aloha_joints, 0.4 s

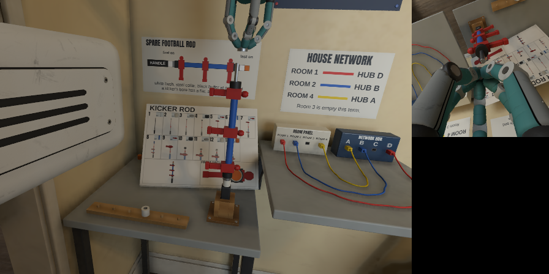R joints 16 20 95 2 67 -42, 578 -137 472, -2 4 -100, 91 42 0, 9, tips 0 -11 145, 13 -5 146, 7 10 145, -9 10 145, -13 -5 145. Torso joints 813. Base. Camera 15 -215 422, 92 25 -31, 28 -96 5
[0.275, 0.351, 1.652, 0.035, 1.166, -0.727, 0.05, 0.000, -0.011, 0.145, 0.013, -0.005, 0.146, 0.007, 0.010, 0.145, -0.009, 0.010, 0.145, -0.013, -0.005, 0.145, 0.813, 0.000, 0.000, 0.000]

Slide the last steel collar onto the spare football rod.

[0.267, 0.350, 1.710, 0.036, 1.109, -0.720, 0.00, 0.000, 0.005, 0.135, -0.012, 0.003, 0.128, -0.008, -0.010, 0.127, 0.007, -0.010, 0.128, 0.010, 0.004, 0.129, 0.813, 0.000, 0.000, 0.000]
